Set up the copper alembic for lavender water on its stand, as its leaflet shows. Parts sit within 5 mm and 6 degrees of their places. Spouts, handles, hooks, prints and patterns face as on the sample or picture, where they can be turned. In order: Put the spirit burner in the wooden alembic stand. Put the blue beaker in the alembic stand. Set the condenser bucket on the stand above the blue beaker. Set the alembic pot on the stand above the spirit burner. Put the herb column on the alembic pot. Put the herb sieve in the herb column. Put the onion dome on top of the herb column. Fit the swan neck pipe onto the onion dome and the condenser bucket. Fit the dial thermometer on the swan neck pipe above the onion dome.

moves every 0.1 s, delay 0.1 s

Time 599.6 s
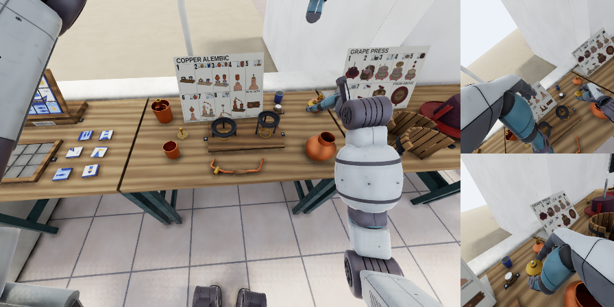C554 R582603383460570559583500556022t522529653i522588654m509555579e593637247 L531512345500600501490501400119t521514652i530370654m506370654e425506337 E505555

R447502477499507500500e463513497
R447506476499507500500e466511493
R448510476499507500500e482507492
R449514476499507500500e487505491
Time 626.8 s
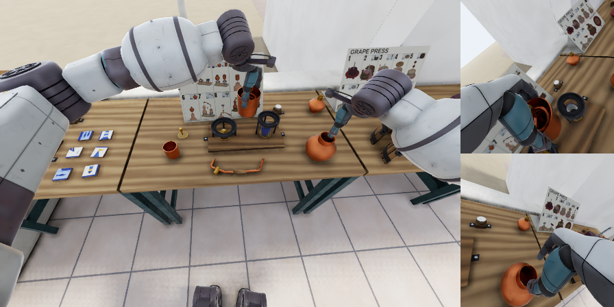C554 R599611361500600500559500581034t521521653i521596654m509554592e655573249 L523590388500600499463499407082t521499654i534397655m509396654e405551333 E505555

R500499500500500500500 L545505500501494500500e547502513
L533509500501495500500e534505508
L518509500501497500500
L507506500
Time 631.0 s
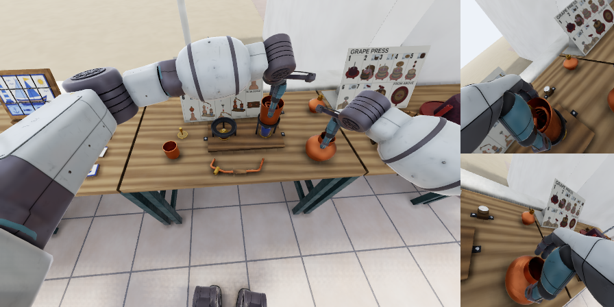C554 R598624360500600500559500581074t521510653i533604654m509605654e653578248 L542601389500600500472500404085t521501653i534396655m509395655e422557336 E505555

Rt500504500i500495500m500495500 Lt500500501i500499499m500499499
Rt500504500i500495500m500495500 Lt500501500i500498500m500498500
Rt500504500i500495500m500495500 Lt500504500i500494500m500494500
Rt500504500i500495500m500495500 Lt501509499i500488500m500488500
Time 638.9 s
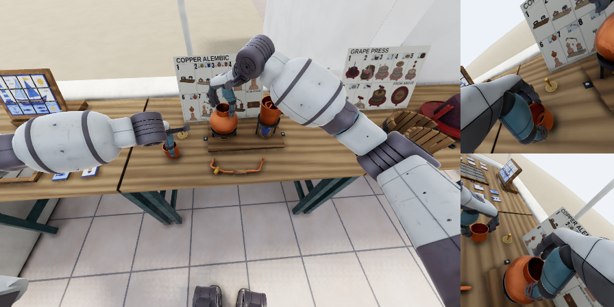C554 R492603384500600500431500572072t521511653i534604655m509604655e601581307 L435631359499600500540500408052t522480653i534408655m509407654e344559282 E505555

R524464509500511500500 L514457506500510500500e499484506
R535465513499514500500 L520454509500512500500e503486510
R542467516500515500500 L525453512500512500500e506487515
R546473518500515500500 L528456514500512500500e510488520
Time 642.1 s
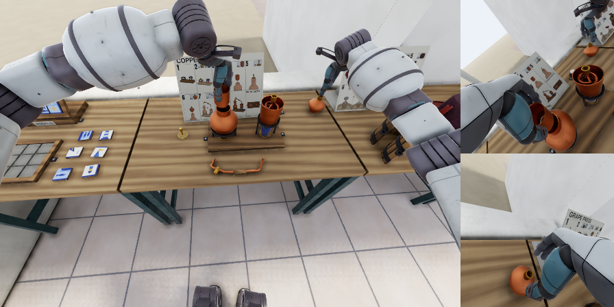C554 R617616433500600500559500581072t521511653i534604655m509605655e620572299 L491584384499600500473500404052t522480653i534408654m509407654e376547320 E505555

L504512500
L503516500
L501516500
L500514500
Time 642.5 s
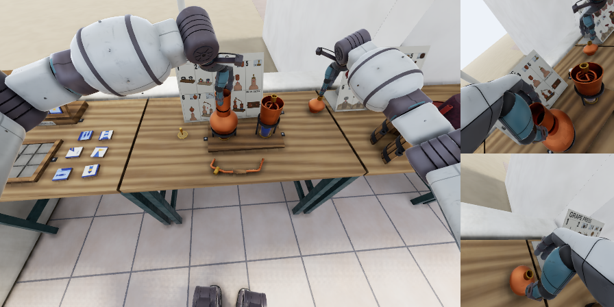C554 R617616433500600500559500581072t521511653i534604655m509605655e620572298 L492590384499600500473499404052t522480653i534408654m509407654e377551319 E505555

L500509500
L500504500
hold
hold
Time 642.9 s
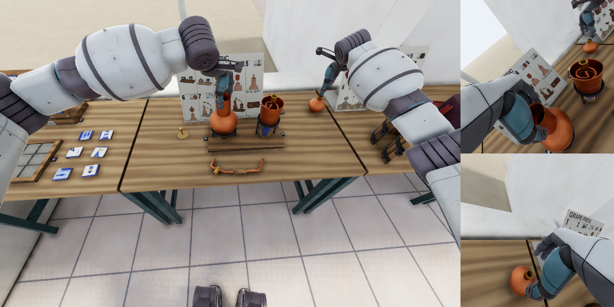C554 R617616433500600500559500581072t521511653i534604655m509605655e620572299 L492592385499600500473500404052t522480653i534409654m509408654e377552319 E505555

hold
L500503500t500490499i500505499m500504499
Lt500499500i500500501m500500501
Lt500501500i500499500m500499500
hold
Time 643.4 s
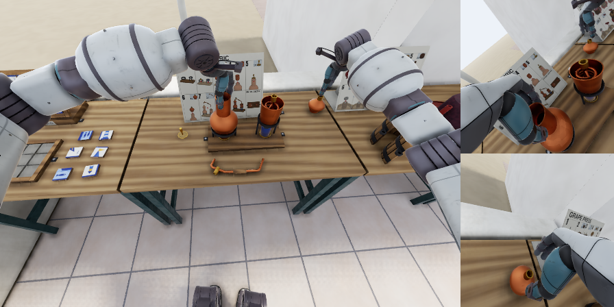C554 R617616433500600500559500581072t521511653i534604655m509605655e620572299 L492592385499600500473500404055t522482653i534408655m509406654e377552319 E505555

L500502500i500499500m500499500
Lt500501500i500498500m500499500
Lt500504500i500494500m500494500
Lt500508500i500490500m500491500
Lt500506500i500491500m500492500
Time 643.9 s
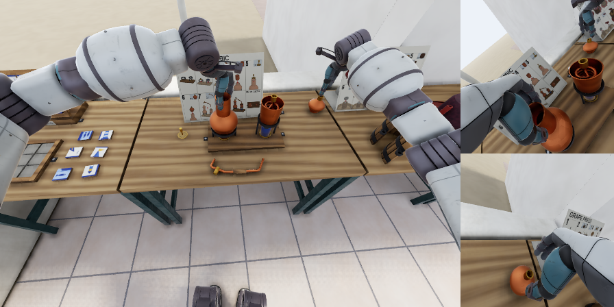C554 R617616433500600500559500581072t521511653i534604655m509605655e620572299 L492592385499600500473500404062t522485653i534403655m509402654e377552319 E505555

Lt500502500
hold
hold
L500496500
L500489500
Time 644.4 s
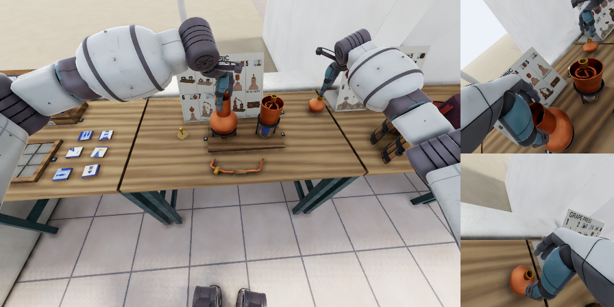C554 R617616433500600500559500581072t521511653i534604655m509605655e620572299 L492592385499600500473500404072t522489653i534396655m509396654e377552319 E505555

L497480500500499499500e497488501
L491474501500496500500e495484500
L479480502500492500500e490489495
L466497502501489500500e481497486
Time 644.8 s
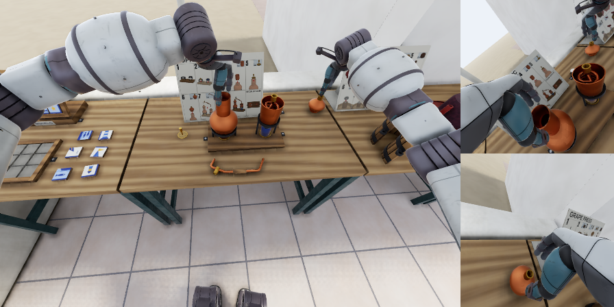C554 R617615433500600500559500581072t521511653i534604655m509605655e620571298 L490583385500600500477500403072t522488653i534396655m509396654e375547318 E505555

L456515502500487500500e475505480
L455523503500486500500e476507479
L457529503500486500500e477509479
L460531502500487501500
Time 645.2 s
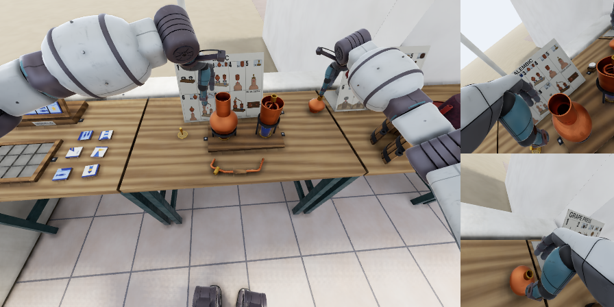C554 R617615433500600500559500581072t521511653i534604655m509605655e621572299 L472590386500600500496500400072t522488653i534396655m509396654e365549310 E505555

L462534501500487501500
L464535502500486500500
L464537502500486500500
L465538502500487501500e489509486
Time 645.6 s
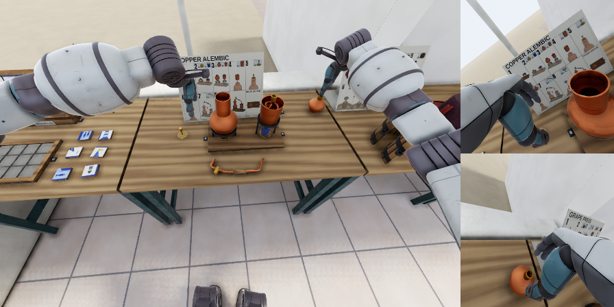C554 R617615433500600500559500581072t521511653i534604655m509605655e620572299 L456604387501600500516500401072t522488653i534396655m509396654e358555302 E505555

L468537502500487501500e491508488
L471535502501487501500e493510489
L476531501501489500500e496510491
L482523500500492500500
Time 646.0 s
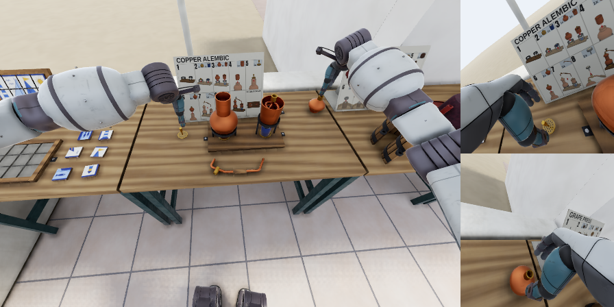C554 R617615433500600500559500581072t521511653i534604655m509605655e620572298 L443620388500600500534500406072t522488653i534396655m509396654e355559297 E505555

L489514501500495501500
L495507501
L498503500
L499501499500500500500
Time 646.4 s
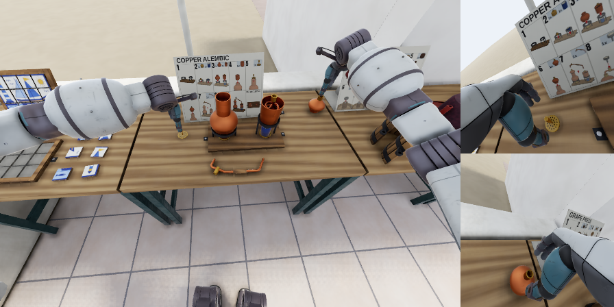C554 R617615433500600500559500581072t521511653i534604655m509605655e620572299 L438625388500600500540500408072t522488653i534396655m509396654e355560297 E505555

R500500500
hold
hold
L503506501t500495500i500504500m500503500
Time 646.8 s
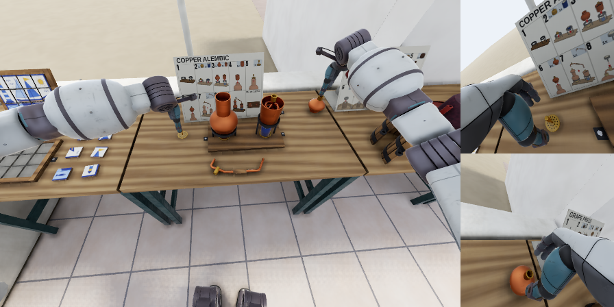C554 R617616433500600500559500581072t521511653i534604655m509605655e620572299 L438625388500600500540500408072t522488653i534396655m509396654e354560296 E505555

L504513501t500491500i500507500m500507500
L504519500t500489500i500510500m500510500
L503519500500499500500t500489500i500511500m500511500
L503517500t500490500i500511500m500511500
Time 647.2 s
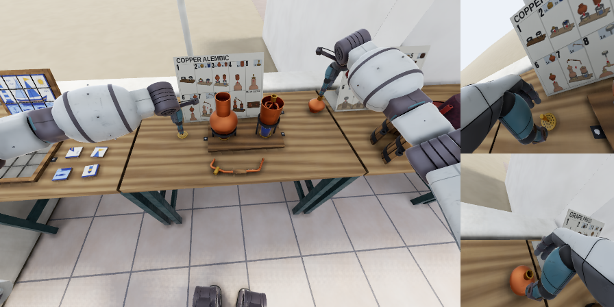C554 R617616433500600500559500581072t521511653i534604655m509605655e620572299 L440632388500600500541500409050t522477653i534406655m509407654e356564297 E505555

L502513500t500491500i500510500m500510500
L501507501t500493500i500505500m500504500
Lt500498500i500504500m500503500
L500500500t500502500i500501500m500500501
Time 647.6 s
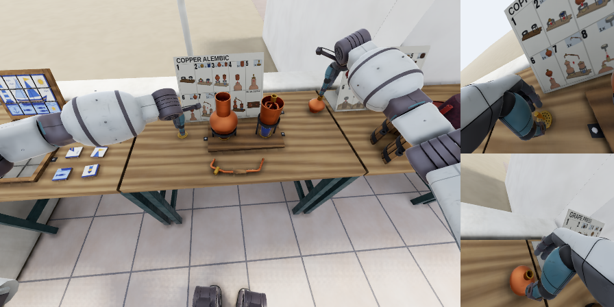C554 R617615433500600500559500581072t521511653i534604655m509605655e620572299 L440636389500600500541500409033t522469653i534416655m509415654e357566297 E505555

Lt500497499i499503499m500503499
Lt500499500i500502500m500501500
Lt500496500i500504500m500504500
Lt499497501m500504501
Lt499496500i500505500m500505500
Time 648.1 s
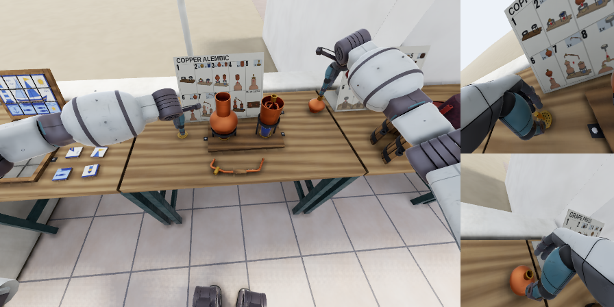C554 R617616433500600500559500581072t521511653i534604655m509605655e620572299 L440636389500600500541500409026t522466653i534420654m509419655e357566297 E505555

Lt500496500i500505500m500505500
Lt500495500i500505500m500505500
Lt500495500i500505500m500505500
Lt500495500i500505500m500505500
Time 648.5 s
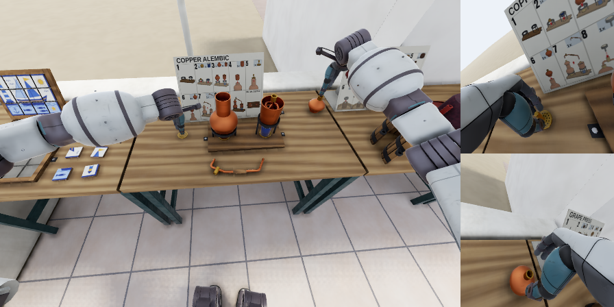C554 R617616433500600500559500581072t521511653i534604655m509605655e620572299 L440636389500600500541500409015t521461653i534426655m509425655e357566297 E505555

Lt500495500i500505500m500505500
Lt500495500i500505500m500505500
Lt500495500i500505500m500505500
Lt500497500i500505500m500506500
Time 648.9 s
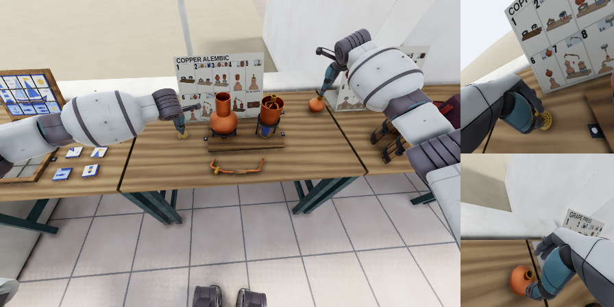C554 R617616433500600500559500581072t521511653i534604655m509605655e620572299 L440636389500600500541500409004t522456654i534432655m509431655e357566297 E505555

Lt500497499i499501499m500501499
Lt500493498i499501499m500502498
L500499500t500491496i499501498m499503497
L500490500500501500500t500492497i499503499e498492501
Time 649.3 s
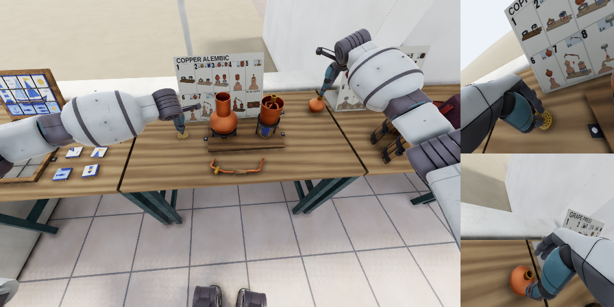C554 R617616433500600500559500581072t521511653i534604655m509605655e620572299 L440636389500600500541500409002t522454653i534432654m509431655e357565297 E505555

L501479500500502500500t500492498i499505499m500505498
L506465500500506500500
L513456499499510500500t500495499i500504499m500503499
L519451499500512500500t500494499m500504499e499480506
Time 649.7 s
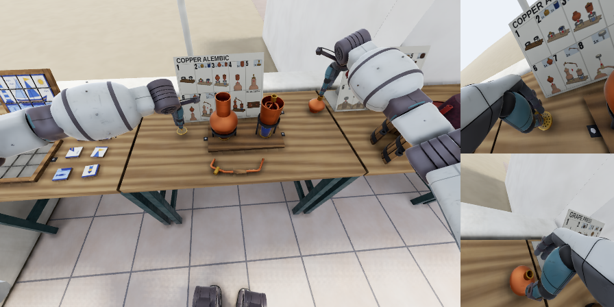C554 R617616433500600500559500581072t521511653i534604655m509605655e620572299 L443623388500600500533500406001t521454653i534433655m509431655e356560298 E505555

L525451498500512499500t501493498e502480509
L527451498500512499500t501492497m499505498e505483511
L527451498499513500500e506483512
L527451498499513500500e508483513
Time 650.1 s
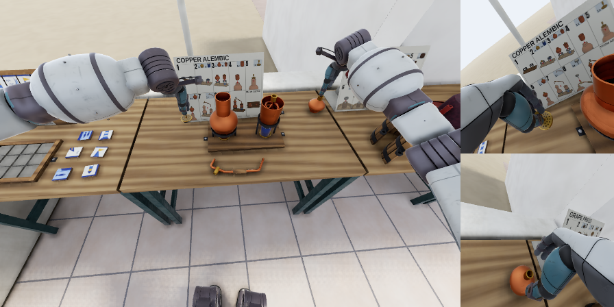C554 R617616433500600500559500581072t521511653i534604655m509605655e620572298 L454602387500600500515500401000t522453653i534433655m509432655e357552302 E505555

L528451499500512499500m500504498e510482514
L529453498500512500500e511483515
L530454498499513500500e514482517
L534456498499513499500
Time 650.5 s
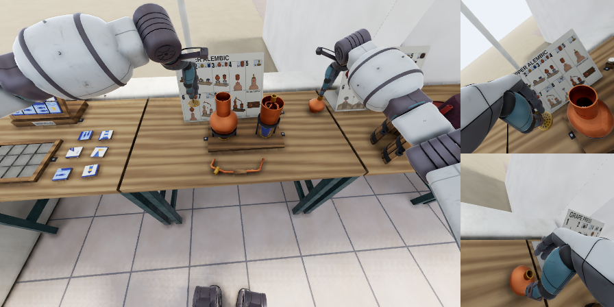C554 R617615433500600500559500581072t521511653i534604655m509605655e620572299 L466581386499600500497500400000t522453653i534433655m509432655e362544308 E505555

L539462497500512499500
L544474496500512500500
L545486496500512500500e528495522
L537500497500509500500e521499516
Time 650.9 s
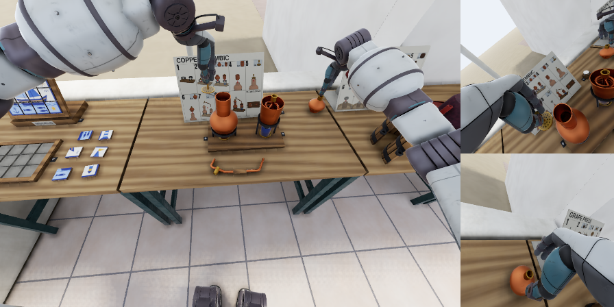C554 R617615433500600500559500581072t521511653i534604655m509605655e620572299 L484569384499600500479500402000t522453653i534433655m509432655e372541318 E505555

L525507498500506499500
L513508498
L504503499500502499500
Lt500495499m500503499
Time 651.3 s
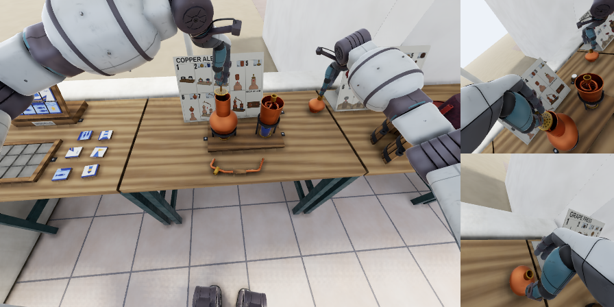C554 R617615433500600500559500581072t521511653i534604655m509605655e620572298 L491572383500600500473500404000t522453653i534433655m509432655e376542320 E505555

L500500500
hold
hold
R501508499t500503500i500499500m500498500 L502506501
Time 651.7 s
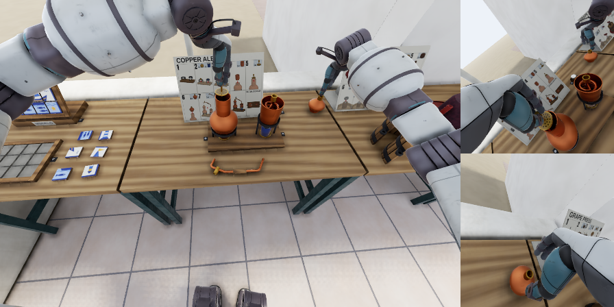C554 R617615433500600500559500581072t521511653i534604655m509605655e620572298 L491572383500600500472500404001t522454653i534433655m509432655e376542320 E505555

R501517498t500507500i500495500m500494500 L503511501501500499500
R501524498t500510500i500492500m500491500 L503516501
R500523500t500511500i500490500m500489500 L501517501
R500519500t500509500i500490500m500494500 L500518500
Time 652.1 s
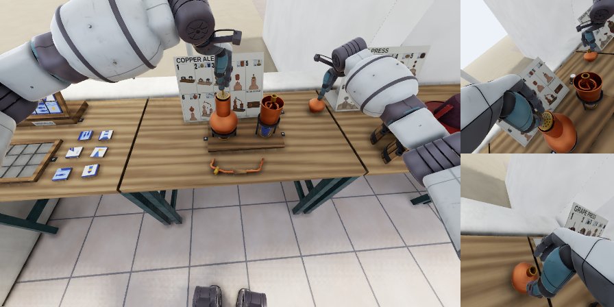C554 R618624433500600500559500581054t521521654i534596655m509596655e620575297 L492578384501600501472501404001t522454653i534433655m509432655e376545320 E505555

R499516501t500503500i500494500m500494500 L500518500
R499509500t500502500i500496500 L500517500e499505498
Rm500497499 L500515500
Rt500507498i499495499m500496498 L500512500
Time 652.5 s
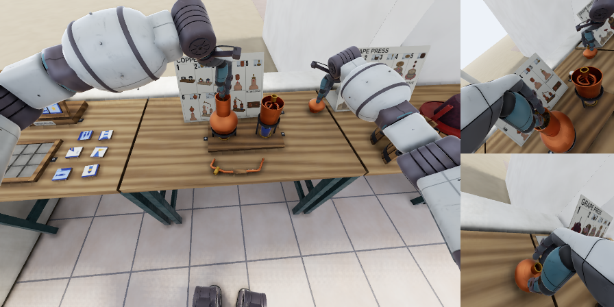C554 R617628433500600500559500581044t522525654i534589655m509590655e619577297 L492585384501600501472501404001t522454653i534433655m509432655e376548319 E505555

Rt500501500i500499500m500499500 L500510499
Ri500501500
Rt500498501m500502501 L500501500
Rm500501500
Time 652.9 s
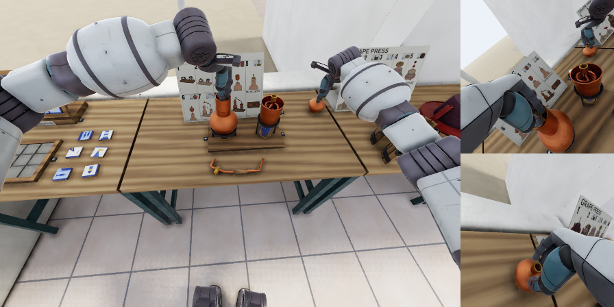C554 R617628433500600500559500581042t521526653i534589655m509589655e619577297 L492588384501600501472501404001t522454653i534433655m509432655e376550319 E505555

hold
hold
hold
hold
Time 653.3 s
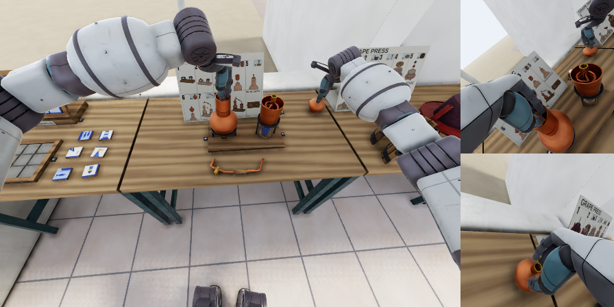C554 R617628433500600500559500581042t521527654i534589655m509589655e619577297 L492588384501600501472501404001t522454653i534433655m509432655e376550319 E505555

hold
hold
hold
Rt500504500i500497500m500497500 Lt500497499i499501499m500501499
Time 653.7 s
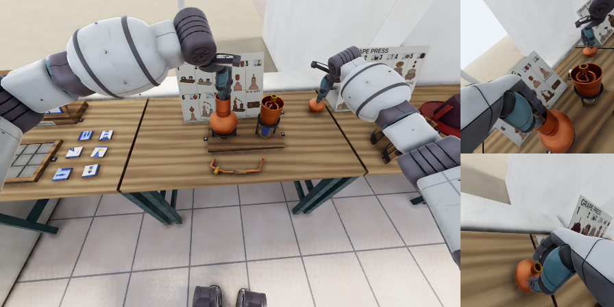C554 R617628433500600500559500581042t521527654i534589655m509589655e619577297 L492588384501600501472501404001t522454653i534433655m509432655e376550319 E505555

Rt500506500i500495500m500495500 Lt500499500i500501500m500501500
Rt500506500i500495500m500495500 Lt500501500i500499500m500499500
Rt500505500i500495500m500495500
Rt500505500i500495500m500495500 Lt500501500i500498500m500498500
